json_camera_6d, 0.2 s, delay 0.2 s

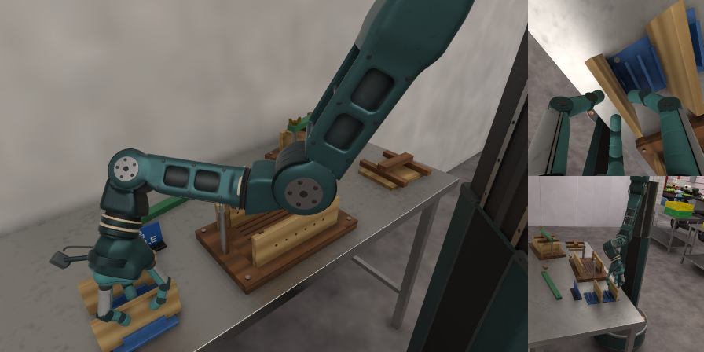R -225 226 585, 2 86 51, 38 -48 79, 41, tips 0 -29 153, 25 15 152, -25 14 153. Base. Camera 573, -2 -86 -51
{"arm": {"position": [-0.225, 0.226, 0.585], "rotation": [-0.923, -0.179, 0.339, 0.383, -0.476, 0.791], "gripper": 0.041, "thumb": [0.000, -0.029, 0.153], "index": [0.025, 0.015, 0.152], "middle": [-0.025, 0.014, 0.153]}, "base": [0.000, 0.000, 0.000]}

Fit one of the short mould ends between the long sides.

{"arm": {"position": [-0.224, 0.238, 0.591], "rotation": [-0.924, -0.181, 0.338, 0.383, -0.476, 0.792], "gripper": 0.041, "thumb": [0.000, -0.029, 0.153], "index": [0.025, 0.014, 0.152], "middle": [-0.025, 0.014, 0.153]}, "base": [0.000, 0.000, 0.000]}
